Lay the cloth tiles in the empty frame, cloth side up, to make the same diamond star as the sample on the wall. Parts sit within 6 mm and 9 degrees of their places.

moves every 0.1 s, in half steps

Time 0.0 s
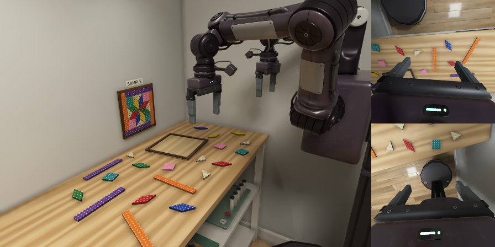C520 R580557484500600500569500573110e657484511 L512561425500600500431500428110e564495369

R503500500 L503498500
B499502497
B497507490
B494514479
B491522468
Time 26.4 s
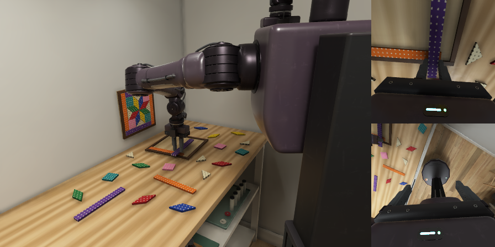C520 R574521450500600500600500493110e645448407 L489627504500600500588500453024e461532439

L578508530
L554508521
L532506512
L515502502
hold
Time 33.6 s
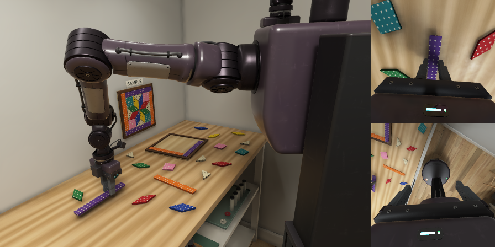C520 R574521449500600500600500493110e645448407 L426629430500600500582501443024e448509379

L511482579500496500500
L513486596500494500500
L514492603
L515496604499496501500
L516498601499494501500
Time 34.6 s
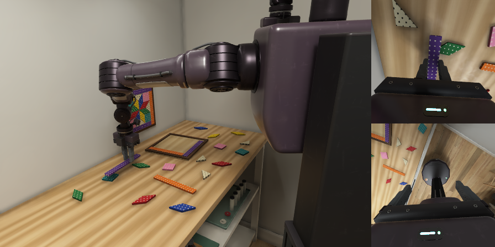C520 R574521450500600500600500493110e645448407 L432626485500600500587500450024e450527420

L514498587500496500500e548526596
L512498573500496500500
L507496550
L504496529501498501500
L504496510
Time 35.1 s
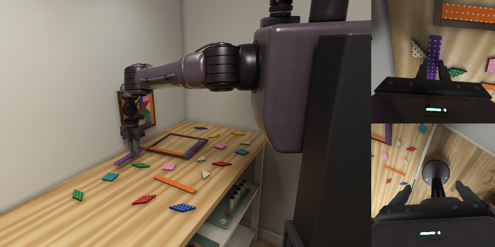C520 R574521450500600500600500493110e645448406 L434627503500600499588500453024e461531439

hold
hold
hold
L503498497
hold
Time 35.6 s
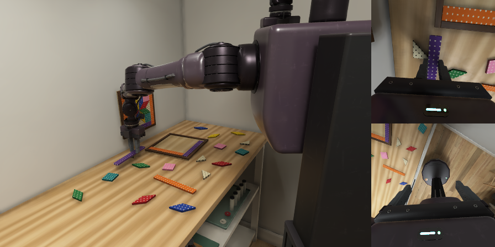C520 R574521450500600500600500493110e645448406 L434626503500600500588500453024e461532439

B502499500
B509495500
B518490500
B527485501
B534481501
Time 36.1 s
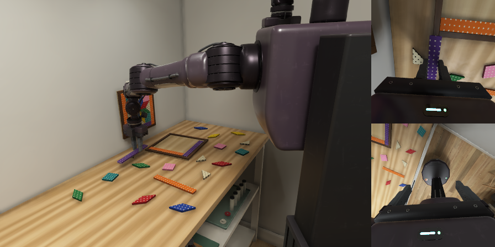C520 R578521455501600500600499493110e649448413 L438626509500600500588500453024e466532446

B540478500
B545475500
B548474501
B549473501
B547474501
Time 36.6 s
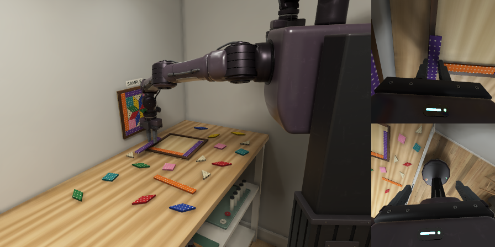C520 R594521480500600500600500493110e664448437 L454627533500600500588500453024e481532469

B545475500
B541478500
B534481500
B527485501
B519489501
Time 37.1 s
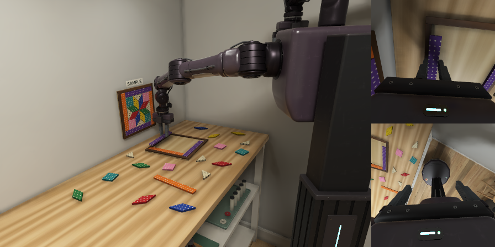C520 R607521500500600500600500493110e677448457 L467627553500600499588500453024e494532489

B510494500
hold
hold
hold
hold
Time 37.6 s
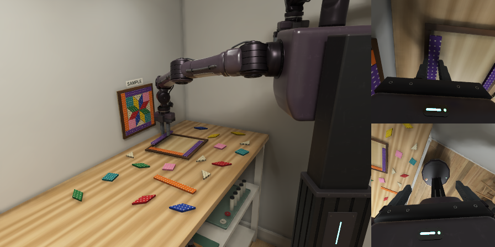C520 R608520501501600500600500493110e679448459 L468626555500600500589500453024e495532491

hold
hold
hold
hold
hold
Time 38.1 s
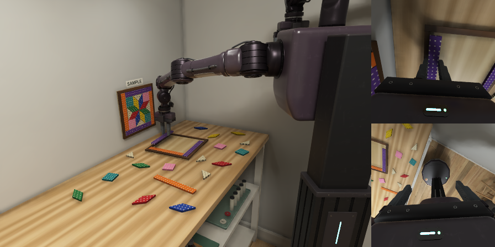C520 R608521502500600500600500493110e679448459 L468627555500600500588500453024e495532491

hold
L506506500
L508514500
L507512499
L503508497
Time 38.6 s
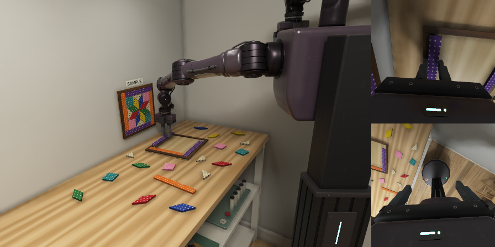C520 R608521502500600500600500493110e679448459 L469629556500600500588500453024e497533492

L503508497
L503508497
L501504499
L501502499500500500510
L501498499500500500505
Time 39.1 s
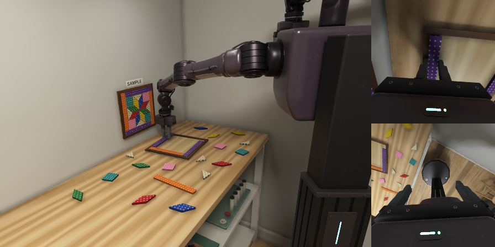C520 R608521502500600500600500493110e679448459 L469631556500600500588500453024e498534494

hold
hold
hold
hold
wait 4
L503498495
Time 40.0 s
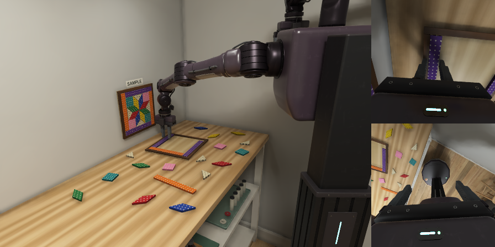C520 R608521502500600500600500493110e679448459 L469631556500600499588500453029e499534494

L505498493
hold
hold
hold
L507488475501492501500
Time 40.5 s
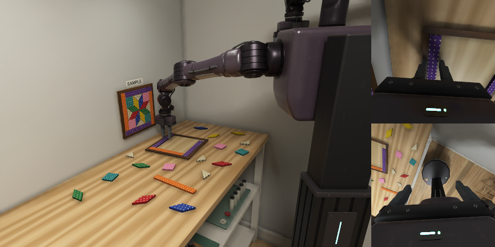C520 R608521502500600500600500493110e679448459 L469631556500600499588500453029e498534494

L511478450501484501506
L516476422500476500500
L521480403501470499500
L524486392500464500500
L526490388500462500500
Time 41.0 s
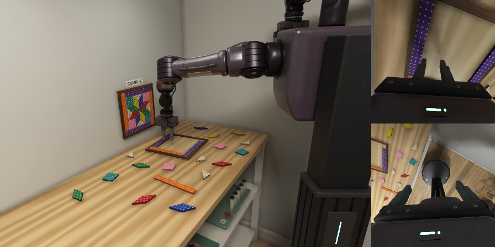C520 R608521502500600500600500493110e679448459 L473627535499600500597501476035e483527468

L528494387500460500500
L528496384499460499500
L526498382500460497500
L525498381501460499500
L525498381500462500500
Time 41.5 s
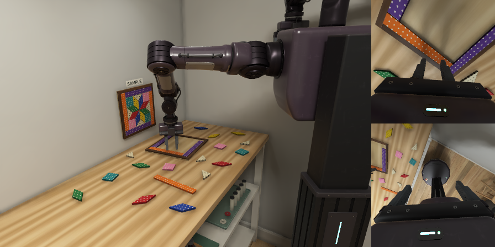C520 R608521502500600500600500493110e679448460 L479626504499600500599501514035e480513443

L526498382499462499500
L526498385499460499500
L525500384500460500500e525456429
L524500382500462500500e529458431
L525498384500462500500e533458435
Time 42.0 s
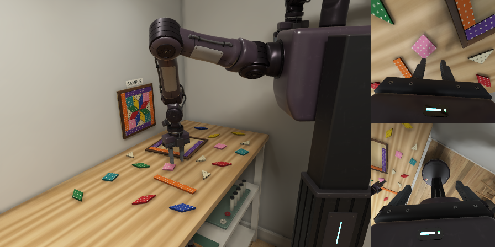C520 R608521502500600500600500493110e679448460 L486626472500600500587501549035e486500423

L525502384500460500500e536462441
L525508384500460500500e537468445
L523512394500464500500e534476454
L519512410500470500500e524480473
L514510434500478500500e510480499
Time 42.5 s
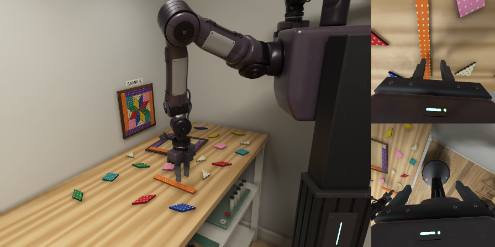C520 R608521502500600500600500493110e679448460 L492629443500600500565500576035e495491410

L508506455500486500500e499482520
L506504476e495490518
L503500492500498500500
hold
hold
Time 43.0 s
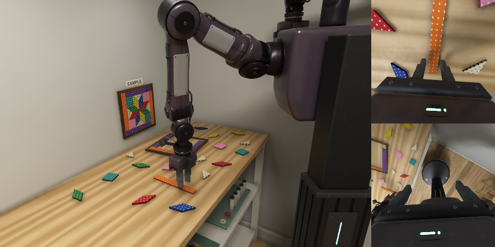C520 R608521502500600500600500493110e679448460 L493630437500600500559500581035e495489413

hold
hold
hold
L499502501
hold
hold
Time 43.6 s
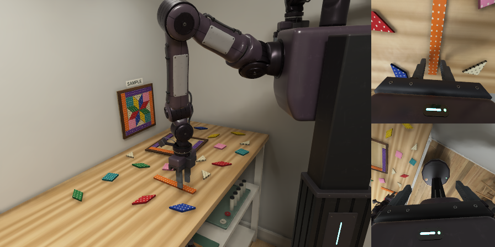C520 R608521502500600500600500493110e679448460 L493630437500600500559500581035e495489413

hold
L504506499
L504514499
L501516499
L501514499500500500465
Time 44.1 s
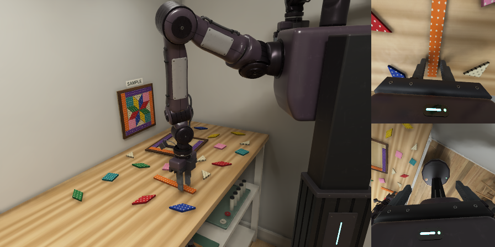C520 R608521502500600500600500493110e679448460 L493633437500600500559500580035e493491414

hold
hold
hold
hold
hold
L501496499
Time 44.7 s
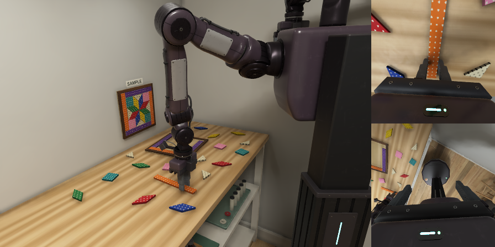C520 R608521502500600500600500493110e679448460 L493634437500600500559500580024e493492414

L501484501
L504472510
L508470533500498500500
L511474560e497502505
L514482587500496500500e482520516
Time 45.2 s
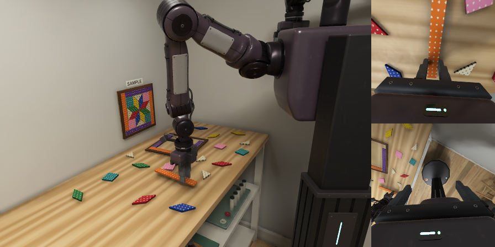C520 R609521502500600500600500493110e679448460 L494628445500600500559500581024e494489414

L518488607500496500500e468536534
L520492616500496500500e460548549
L520496616500496500500e460556557
L520498616500496500500e462560566
L522498615501496501500e468560575
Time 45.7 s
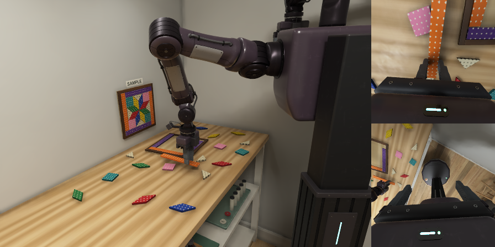C520 R608521502500600500600500493110e679448460 L499626476500600499555500583024e484502427

L522498615501496501500e473562578
L520500616500496500500
L520500616500496500500
L521498613501496501500
L521498613501496501500
